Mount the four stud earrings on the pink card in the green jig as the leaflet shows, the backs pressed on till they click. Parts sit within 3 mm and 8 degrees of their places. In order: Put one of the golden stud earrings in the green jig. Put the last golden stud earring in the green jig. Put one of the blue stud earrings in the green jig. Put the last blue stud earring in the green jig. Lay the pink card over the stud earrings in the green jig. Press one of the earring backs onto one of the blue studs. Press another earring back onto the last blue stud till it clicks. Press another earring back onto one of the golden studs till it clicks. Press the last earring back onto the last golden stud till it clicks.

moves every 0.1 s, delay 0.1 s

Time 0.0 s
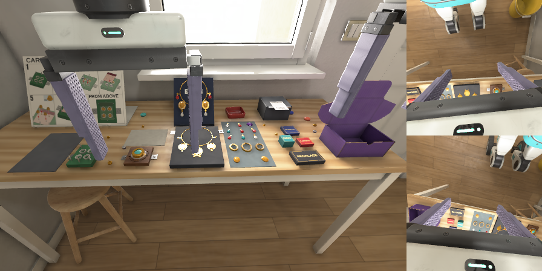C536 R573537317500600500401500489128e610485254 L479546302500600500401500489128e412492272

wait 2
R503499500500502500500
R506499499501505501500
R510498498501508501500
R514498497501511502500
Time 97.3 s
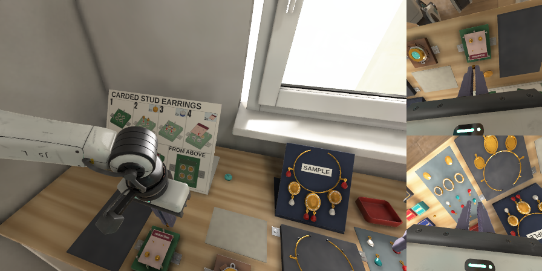C536 R607603286505600504448499585020e636553218 L475611307505599513405501532007e402520283

R537507489499518500500e496490474 L479504488
R538507490499518501500e495495478 L487506492
R538507490499518501500 L494505496
R539508489499518501500
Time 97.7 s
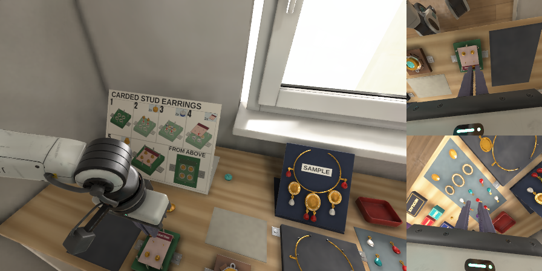C536 R624606282503600501473500596020e634551208 L469613303504599513404500529007e397521279

R540508488500518501500
R542508488500517501500e495504487
R543509488500516501500e496505491
R542510488500515501500e497503494
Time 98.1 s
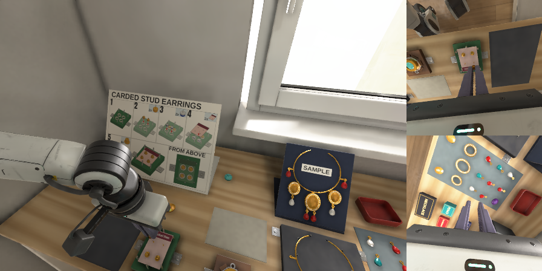C536 R642609276501600500499500600020e632552203 L469613303504599513404500529007e397521279

R537511490500512500500e498502496
R530513492500508500500
R519514495
R510513497500501499500
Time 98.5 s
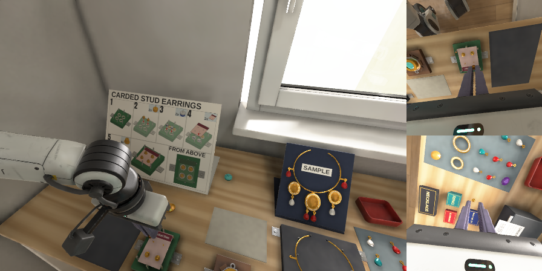C536 R655615273499600500512500599020e631553202 L469613303504599513404500529007e397521279

R504508499
hold
hold
hold
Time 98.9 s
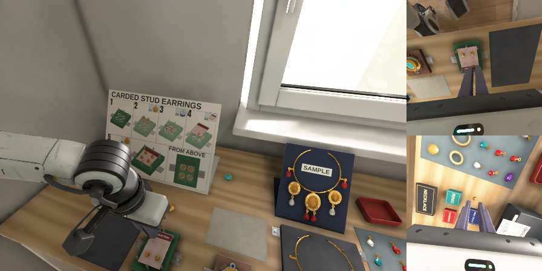C536 R656617272500600500512500599020e631553201 L469613303504599513404500529007e397521279

L499508500
L499515501
L500515501
L501512500
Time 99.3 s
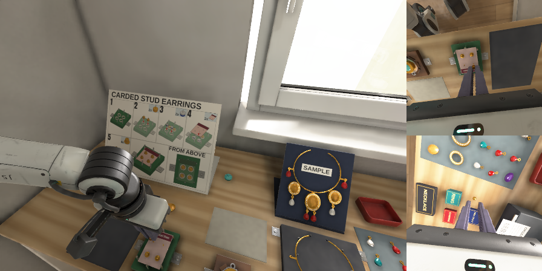C536 R656617272500600500512500599020e631553201 L468617303504599513404500529007e397523280

L500508499
L500506500
L500504500
L500504500
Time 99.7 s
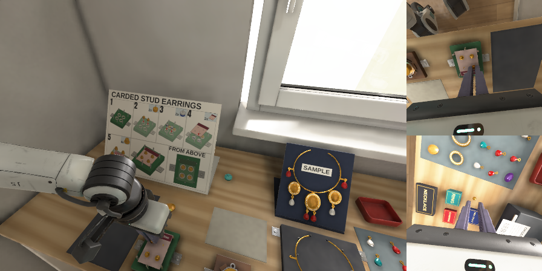C536 R656617272500600500512500599020e631553201 L469620303504599513404500529007e398525281

hold
hold
hold
L500504500
L500508500
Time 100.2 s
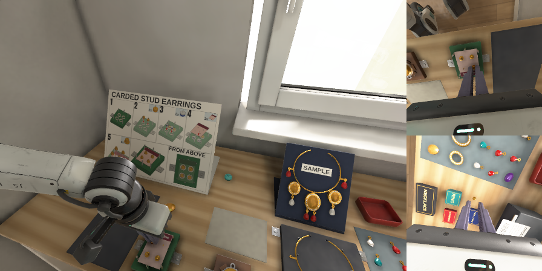C536 R656617272500600500512500599020e631553201 L469621303504599513404500529007e398526281

L500510500
R500501500 L500514500
hold
L499512499
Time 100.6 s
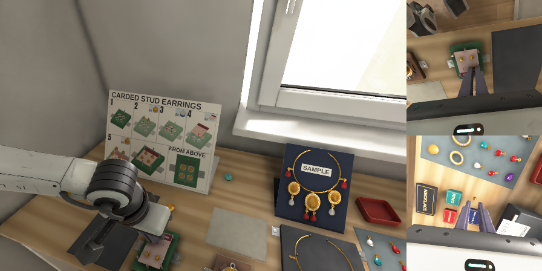C536 R656617272500600500512500599020e631553202 L469622304504599513404500529007e398526282

L499506499
L500500500
L500497500
L500495500
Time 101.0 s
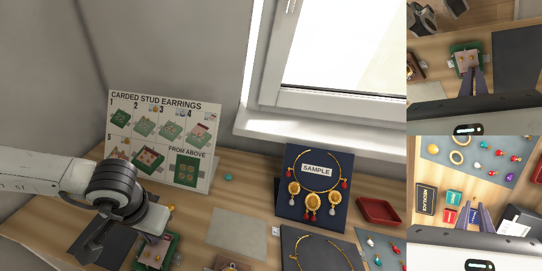C536 R656617272500600500512500599020e631553201 L469622303504599513404500529007e398526281

hold
hold
hold
L500502500
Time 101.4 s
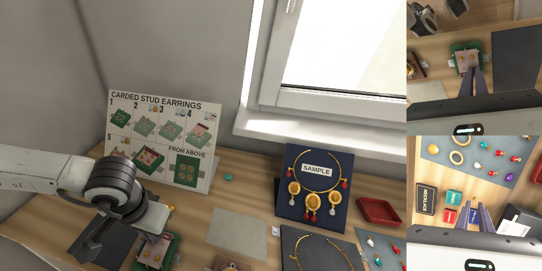C536 R656617272500600500512500599020e631553201 L469621303504599513404500529007e398526281

L500505500500500500510
L500504500500500500508
hold
hold
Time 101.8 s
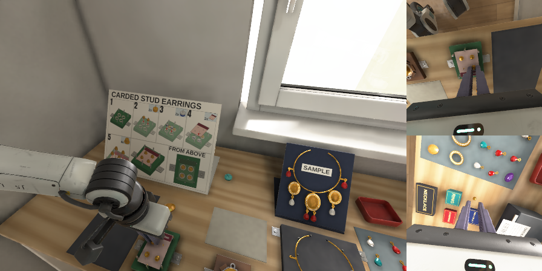C536 R656617272500600500512500599020e631553201 L469622303504599513404500529017e398526281

hold
hold
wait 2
R500511500
R500522500e499505500
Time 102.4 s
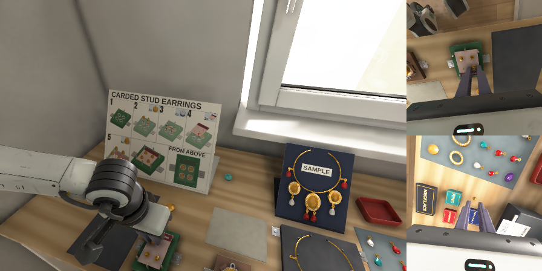C536 R656619272500600500512500599020e631553201 L469622303504599513404500529015e398526281

R500524500
R500520500
R500513499
R500507500
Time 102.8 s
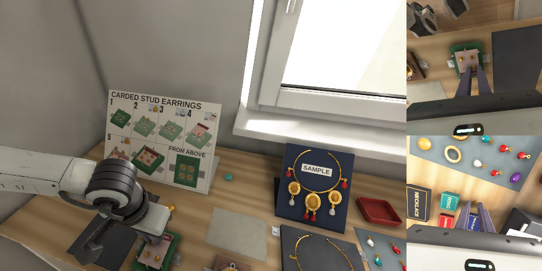C536 R656627272500600500512500599020e631554202 L469622303504599513404500529015e398526281

R500503500
hold
hold
R500500500500500500480
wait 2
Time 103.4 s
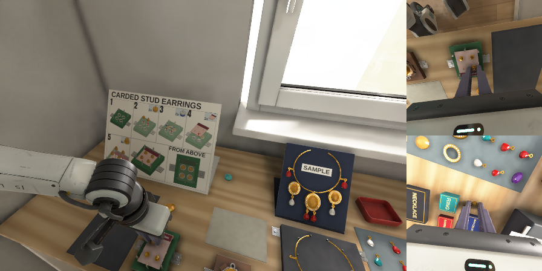C536 R656628272500600500512500599020e631554202 L469622303504599513404500529015e398526281

hold
hold
hold
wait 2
R500485500 L499485500
